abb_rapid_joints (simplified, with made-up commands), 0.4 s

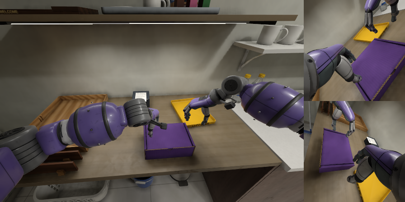R joints 74 52 -61 85 91 -66 -32, 516 -223 134, -3 -4 -100, 54 84 -5, 56, tips 15 12 124, 21 82 126, 4 83 125, -12 83 122. L joints 76 26 -77 105 33 -74 60, 490 -24 117, 9 -3 -100, -94 32 -9, 56, tips 15 -11 124, 21 -82 126, 4 -82 125, -12 -83 122. Torso joints 528. Base. Camera 105 -3 532, 82 -3 -57, -4 -100 0
T_ROB_R: MoveAbsJ [74.2,52.0,-61.4,85.2,91.0,-66.2,-31.7], v10, fine, tool0;
T_ROB_R: g_MoveTo 55.9;
T_ROB_R: Set_thumb [15.1,11.5,124.4];
T_ROB_R: Set_index [21.2,82.2,125.5];
T_ROB_R: Set_middle [4.2,82.6,125.5];
T_ROB_R: Set_ring [-12.2,82.7,121.5];
T_ROB_L: MoveAbsJ [75.7,25.6,-77.3,105.5,33.3,-74.3,59.9], v10, fine, tool0;
T_ROB_L: g_MoveTo 56.3;
T_ROB_L: Set_thumb [15.4,-11.0,124.3];
T_ROB_L: Set_index [20.8,-82.2,125.8];
T_ROB_L: Set_middle [4.0,-82.4,125.4];
T_ROB_L: Set_ring [-12.3,-82.9,121.6];
Set_torso [528.1];
Set_base [0.0,0.0,0.0];

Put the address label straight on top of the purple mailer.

T_ROB_R: MoveAbsJ [74.2,52.0,-61.4,85.1,91.0,-66.2,-31.7], v40, fine, tool0;
T_ROB_R: g_MoveTo 56.3;
T_ROB_R: Set_thumb [15.3,11.3,124.4];
T_ROB_R: Set_index [21.2,82.0,125.5];
T_ROB_R: Set_middle [4.1,82.6,125.5];
T_ROB_R: Set_ring [-12.3,82.6,121.5];
T_ROB_L: g_MoveTo 56.5;
T_ROB_L: Set_thumb [15.5,-10.9,124.3];
T_ROB_L: Set_index [20.7,-82.2,125.9];
T_ROB_L: Set_middle [3.8,-81.9,125.5];
T_ROB_L: Set_ring [-12.3,-83.0,121.6];
Set_base [20.8,56.2,-4.9];
